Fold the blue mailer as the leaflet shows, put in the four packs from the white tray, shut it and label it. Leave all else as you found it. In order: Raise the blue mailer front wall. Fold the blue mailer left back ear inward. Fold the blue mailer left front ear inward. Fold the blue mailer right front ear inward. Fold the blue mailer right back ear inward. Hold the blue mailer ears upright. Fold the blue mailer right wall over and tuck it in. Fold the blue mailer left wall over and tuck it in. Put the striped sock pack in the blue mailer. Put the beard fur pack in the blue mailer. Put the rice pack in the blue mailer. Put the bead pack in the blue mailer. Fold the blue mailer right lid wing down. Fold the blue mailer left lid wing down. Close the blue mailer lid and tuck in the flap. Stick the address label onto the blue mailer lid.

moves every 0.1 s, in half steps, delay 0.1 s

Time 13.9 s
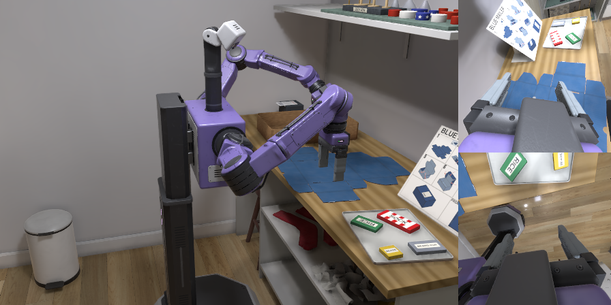C521 R578636554500600500525500403094e512623522 L610631682550560437414542472094e509584754

L455588636562496536500e492506511
L459570635559492531500e492506511
L465554633554488527500e495504507
L470540622551488522500e495502507
L476528608544488517500e497502504
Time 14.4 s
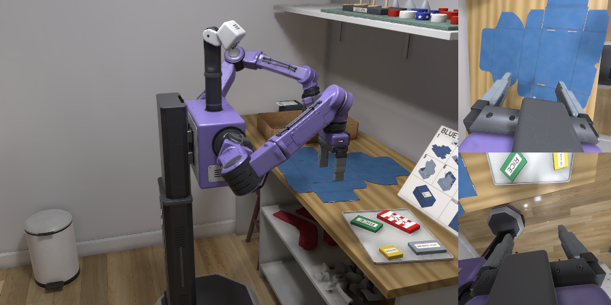C521 R578636554500600500525500403094e512623522 L599650711530592473405527486094e507586758

L481516589537488513500e497502504
L486510570528490509500e499502503
L490504547520492507500
L494502526511496503500
L499500510
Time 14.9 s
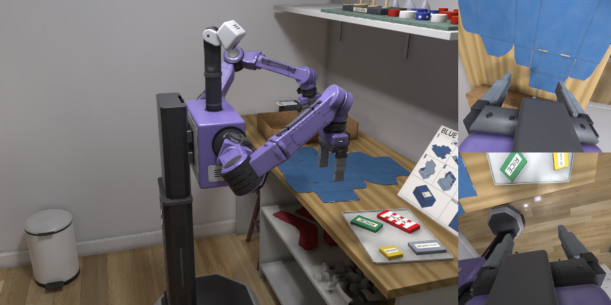C521 R578636554500600500525500403094e512623522 L595654730521598501403521485094e506586759

hold
hold
hold
R504504507503498501500
R509512520508494502500
R520522539515488506500
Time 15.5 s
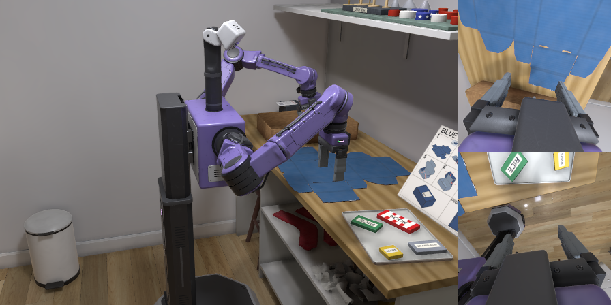C521 R578636554500600501525501403094e512623522 L594654732521598503403521485094e506586759

R529528559522484506500
R538534584527476508500
R543534609529470507500
R548532634529464507500
R547526657528460505500e610516537 Le498500501
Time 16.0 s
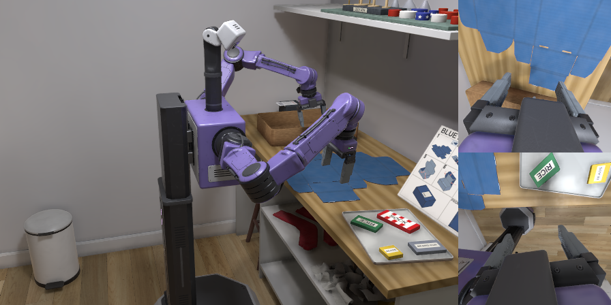C521 R585643571493598518540519411094e524628523 L594654732521598503403521485094e506586759

R545520674524456502500e615504550
R539514687517454497500e616478563
R529512690511454491500e611458575
R521512688504456486500e601438585
R518514674498458480500e583422591
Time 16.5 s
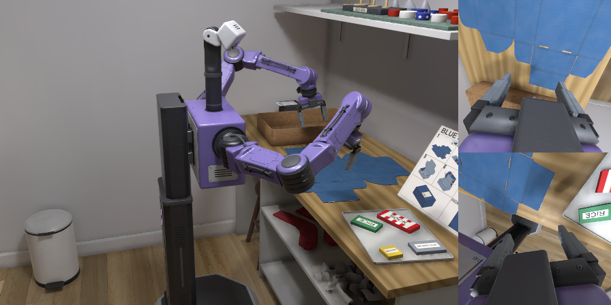C521 R594648611484595527568531433094e549627535 L595654732521598503403521485094e506586759

R518518653492462474500e565410594
R522522628487466468500e543402593
R527524602483470466500e525402589
R534522577482474464500e508404583
R541516553482478464500e496414574
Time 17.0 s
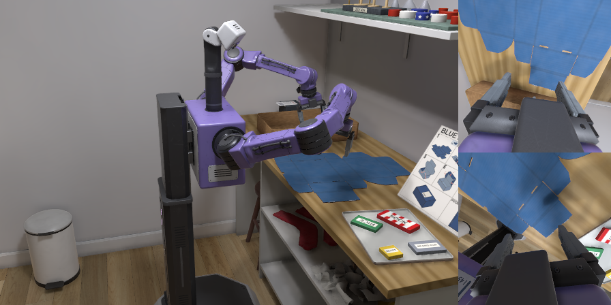C521 R599652641497599515588510453094e564608556 L594654732521598503403521485094e506586759

R542510534483484466500e487424562
R540504519486488471500e484438548
R533500509489490476500e484454537
R523498503493494483500e488472523
Re492486511
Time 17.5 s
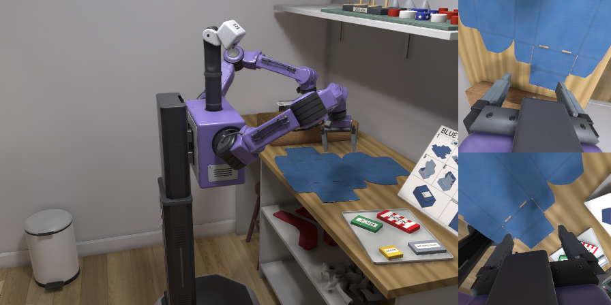C521 R607654648518598504592484464094e561592569 L594654732521598503403521485094e506586759

R504500500
hold
R500500500
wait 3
R511518491497490499460 L507518512502500499460
R523540480496480500460 L516540525502500499460
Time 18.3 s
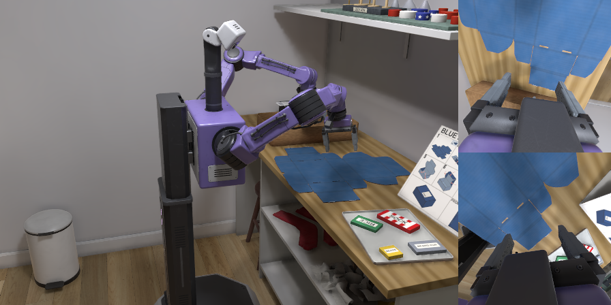C521 R608654648521598503592482465094e560590571 L594654732521598503403521485094e506586759

R541568467493470499460 L530570545501500502460e528536517
R551584460493462499460 L539586554500500500460e536548519
R558594456490458499463 L542598561500498500460e539554520
R557596454490456499500 L543600563
R556596452492456498500 L539598561
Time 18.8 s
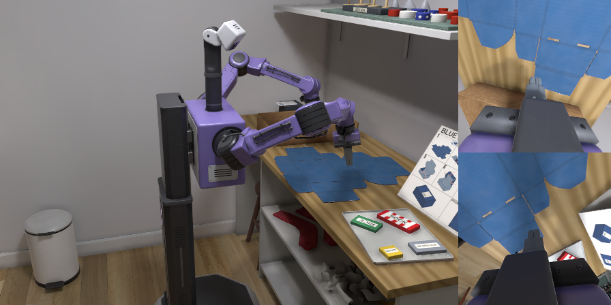C521 R616668641520598503597481488000e565599567 L601669741520598503403521484000e512593762

R551596455492460498500e520562482 L536596556
R537588468495470498500e516554488 L523586537
R519574480496482497500e513542495 L512572521
R503556494 L502554508
R496540497 L497538502
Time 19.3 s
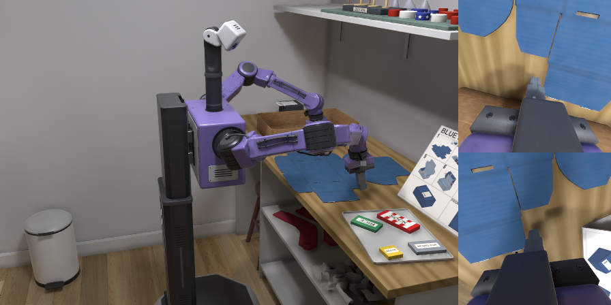C521 R627689633520598503597480515000e570612564 L607689752520598503403520484000e519604763

R496522500 L497520499
R497510499 L496510497
R489506497 L485508494
R479506491 L474508490
R466506485499498503500 L455508482499498503500
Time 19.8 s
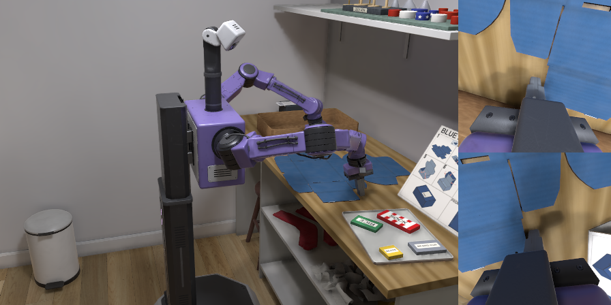C521 R626693632522598504596478516000e570614564 L607693752522598504404522484000e520606764

R456506483499496503500 L441508476
R454506503499496503500 L439508473500496504500
R456508525499496503500e504498507 L447508475e478488510
R465508527 L459508480
R473506517 L471508484499498503500
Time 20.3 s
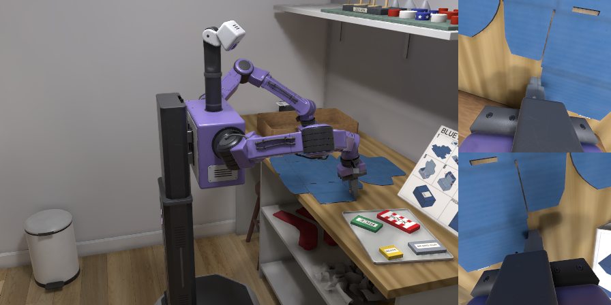C521 R619693632522597504596478518000e568612561 L598693748522597505404522482000e514601766

R487502510500498504500 L484504493
R497494506 L495496496
R503472505 L501474497
R499450507500500500500 L503452489497500504500
R468444516501500497500 L494450453499500507500
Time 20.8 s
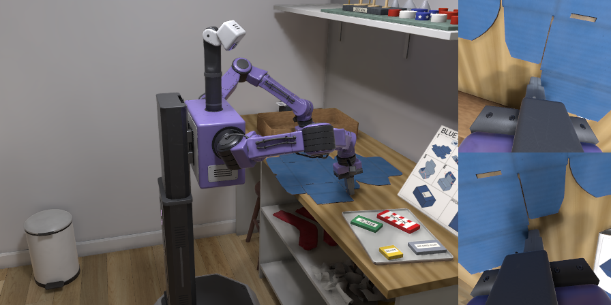C521 R617692634520598504596479520000e569612562 L595692746521598505404521481000e512600766

R430454530502500492500e483470494 L484464410498500513540
R402472542501500490500e486470499 L475484379497500515540
R391488548503500489540e491470512 L473492371497500515540
R387496552503500489540e496464525 L471498372497500515537
R385498553503500489540e498460538 L471500372497500515500
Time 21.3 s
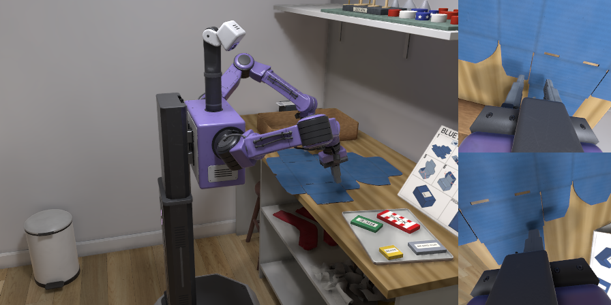C521 R602683641526596505594473519009e566605562 L592685727513599503403513480043e517593758

R384498551503500489540e499458551 L471500372495500516500
R383498550503500489539e498454565 L474504377496500514500
R383500550501500490500e497452580 L481522405497500511500
R384498551501500490500e493450593 L486540439497502506500
R386500555501500490500e488450608 L494552473497500504500
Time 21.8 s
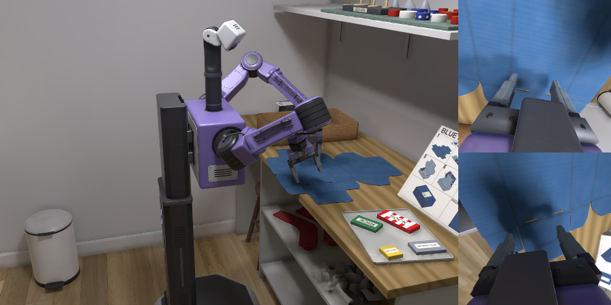C521 R576683652535593507592464519088e565594574 L586686700502600502402502480071e526590743

R395504557503500489500e483456616 L498552492
R421518556 L500536500
R452530550
R483528535
hold
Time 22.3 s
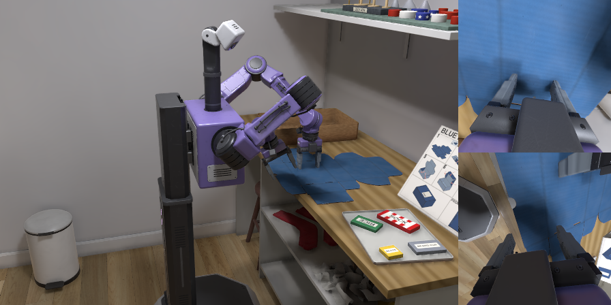C521 R555685664542590508589457518088e562586598 L585693696500600500402500480070e530594741

hold
hold
hold
hold
R505500502
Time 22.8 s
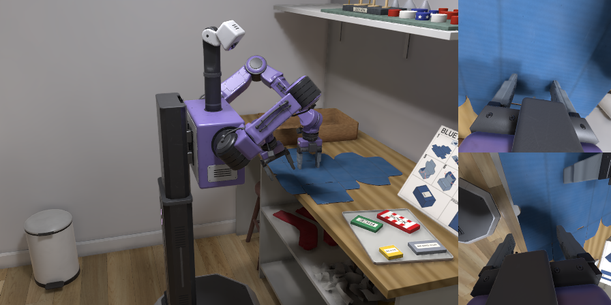C521 R555687666541591508589458518088e562587601 L585693696500600500402500480070e530594741

R507500501
hold
hold
hold
R510514506
R519530513
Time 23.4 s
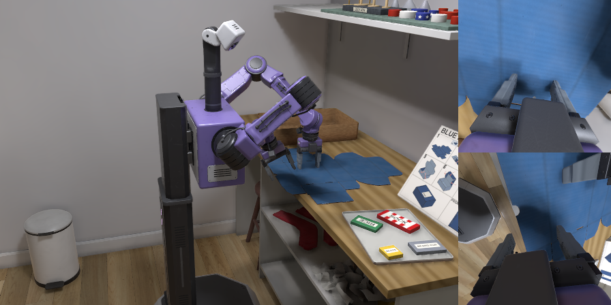C521 R555687666541591508589458518088e562587601 L585693696500600500402500480070e530594741

R525542516
R526542518e519530526
R528540517e519532521
R525538516e518530520
R522528511e511522512
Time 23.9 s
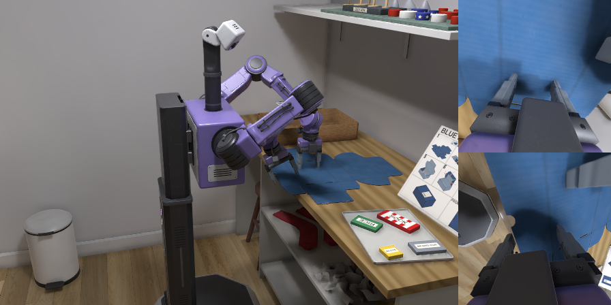C521 R560694669541591508589458518088e566592606 L585693696500600500402500480070e530594741

R516512507e506510503
R511488503e499496489
R508472502500500500494e495488482
R507458501
R508452502500500500483
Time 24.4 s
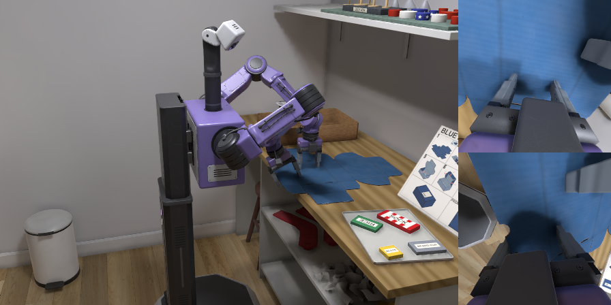C521 R562696671541591508589458518083e567594606 L585693696500600500402500480070e530594741

R508452502500500500500
R512454505500502500480
R509462504
R511472503500500500475
R508482502
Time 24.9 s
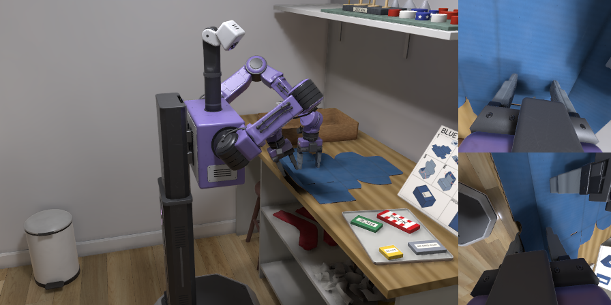C521 R563686671541591507589458518047e564589601 L586693696500600500402500480070e530594741

R510490501
hold
R505496502
hold
R503498501500500500478
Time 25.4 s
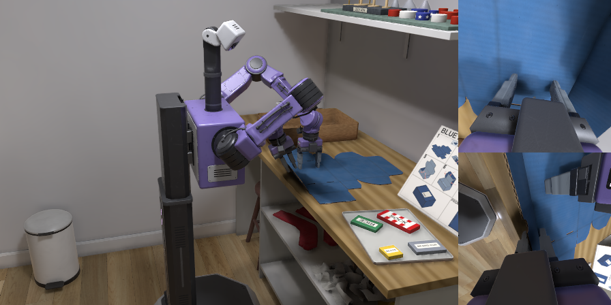C521 R564684671541591508589458518022e563589600 L586693696500600500402500480070e530594741

hold
hold
hold
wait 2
L503494505493502499500
L511470512485500497500
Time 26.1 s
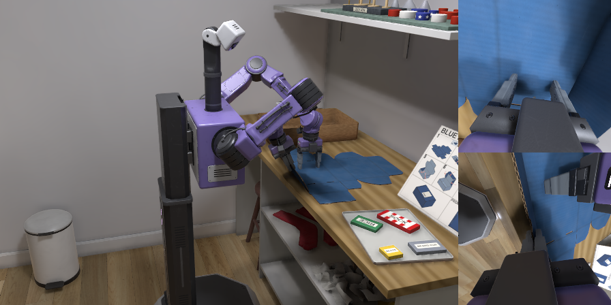C521 R565683671542591508589458519007e563588600 L586693696500600500402500480070e530594741

L532442523474500494500
R497500499501502502500 L553424532468500493500
R493498499 L576438542464500493500e485544566
R487494498498500505500e504504491 L594464548464500493460e504564553
R482490496499498510500 L606488553464498493460
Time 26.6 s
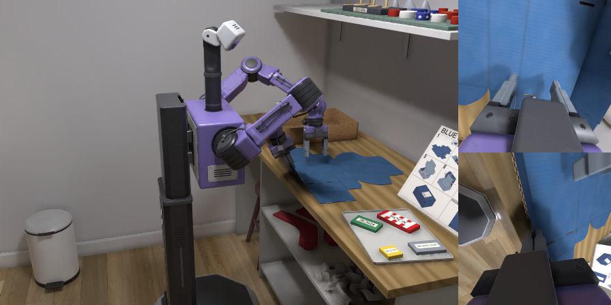C521 R564683671542590508589457518007e563588600 L596681702504598479402500480071e525597752

R478488494500498512500 L608494554464498493460
R475486493500498512500 L607494552464498493468
R474484494500498512500 L604498549466498492500
R474484494498498513500 L589516539473498492500
R474484494497500511500 L570536530480498493500
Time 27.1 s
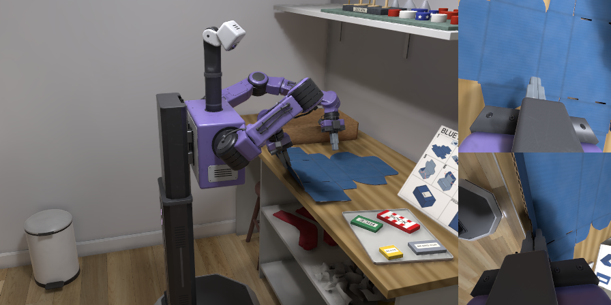C521 R559680670536593507591464520007e563588597 L619679715509588453402499479000e532614755

R476486495499500510500 L545552514488500495500
R482486496499500507500 L525556504
R495470498499498507500 L511552499
R510448501e498496471 L506540499
R529420507499500507500e496494461 L503524498
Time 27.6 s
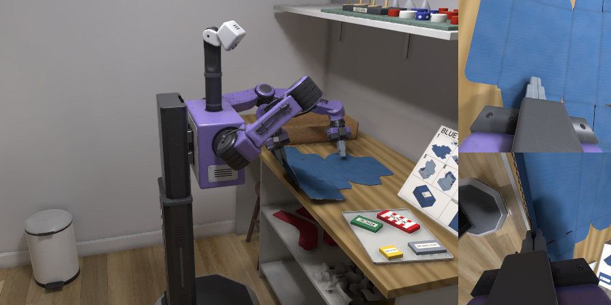C521 R556675669530595506593469521007e562586595 L627690718511584447402500479000e539627750

R544402509499500507500e494494460
R565398514499500507500e495498466
R582404518499500507500e498502480 L502510499
R598416523499500507500e507508496
R611430525499502507500e512512509
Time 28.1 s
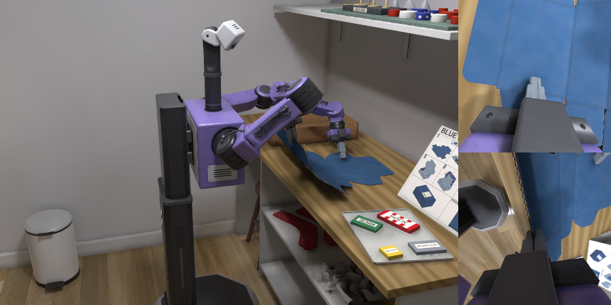C521 R567654671524597505595476522007e561585587 L628691718512584447402501479000e539628749

R623450527500502504500e518518524
R630466527499502503500e521526534 L499510498499500503500
R633486528499502503500e527534544
R633502528499502503500e529540552
R630524527499502503500e532548557
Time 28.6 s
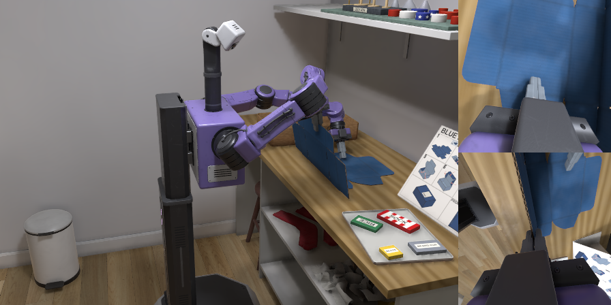C521 R593643677517599503596483522007e565590592 L628691718512584447402501479000e539628749

R625540526499502503500
R606552521499502503500
R582554516499502503500
R551542508
R522524502499502503500 L499508498
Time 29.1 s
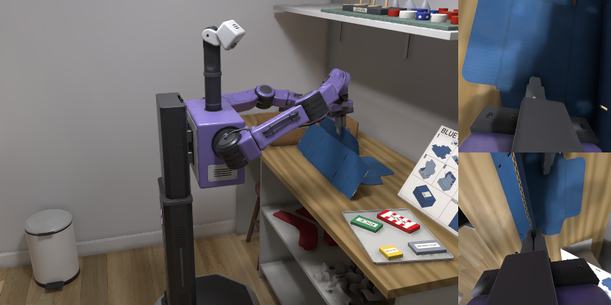C521 R615649682514599503597486522007e570600605 L628691718512584447402501479000e539628749

R487504493498502508500 L498502505500494504500
R459488489496502518500 L498492513499486510500
R427474481493502529500e493484488 L497480523494474515500
R403470479492502539500e492482486 L495466528494466517500
R390480477492500543500e495486482 L493460532492464518500
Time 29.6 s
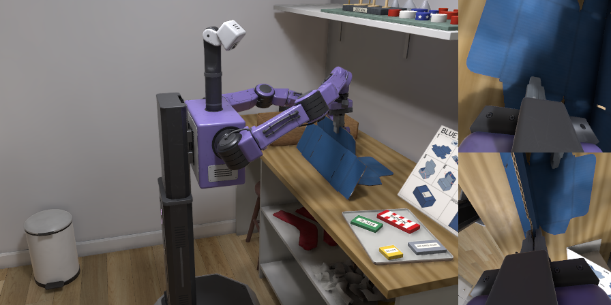C521 R609646680502600500598498521007e570599606 L627689720513583446405494469000e538627750

R389500475492500546500e498492480 L490460535492462518500
R400526474490500547500e507506480 L488466536492462518500
R414550473491500549500e516522479 L488470539490462519500
R429574471490500547500e524540482 L483474539490464519500
R443594468490500547500 L481476540490464519500
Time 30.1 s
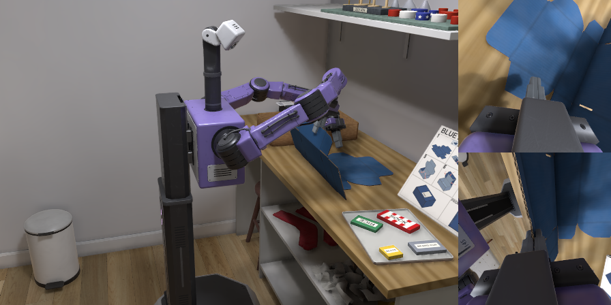C521 R586647675469595493593532520007e569598602 L624681728517582445420479444000e533621756

R458610471489500545500 L480476541492462518500
R468618477491500544500 L478476542493462520500e467480530
R481624483490500543500 L477478541492462518500
R490622487490500540500 L476484539490464519500
R500606491493500532500 L474492535490464519500
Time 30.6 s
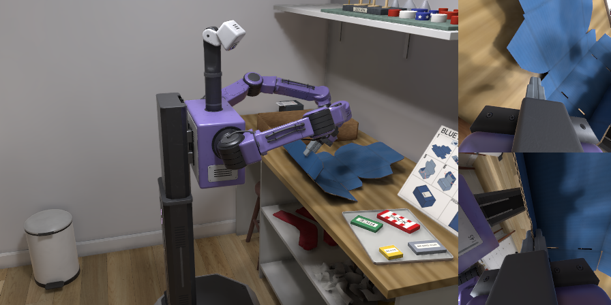C521 R578672670439578487576562517007e576612602 L619675737522581445444465425000e526616763

R502584495495500524500e510570529 L473500529490464519500
R501550497496500514500e504544519 L468510525492462518500
Re502524508 L465520520492462518500
L465526515492462518500
R497504499 L466532512492464518500
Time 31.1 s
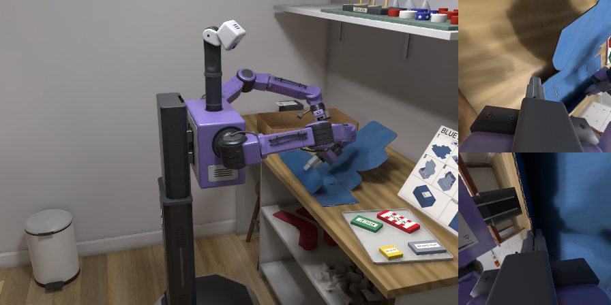C521 R579685669428568485566573515007e578625607 L613677744526580447474453416000e518613769

L469530511494468517500
L475526509494476515500
L484516504
L494506501499494503500
hold
